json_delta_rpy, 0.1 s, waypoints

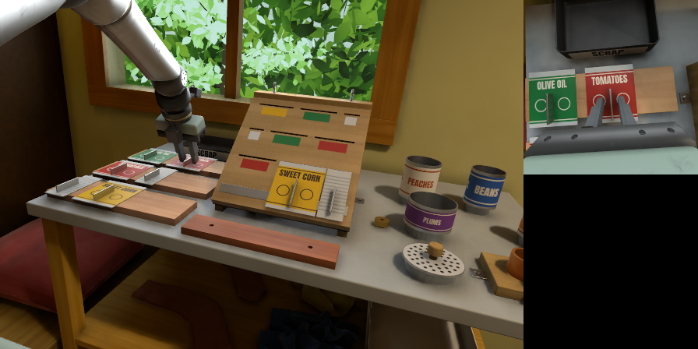R 781 180 35, 39 0 -92, 0 -100 0, 26. Base. Camera -10 -257 326, 90 27 -34, 31 -95 6

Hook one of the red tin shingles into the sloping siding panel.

{"arm": {"position": {"x": 0.1, "y": -0.2, "z": -1.5}, "grip": 0.00}}
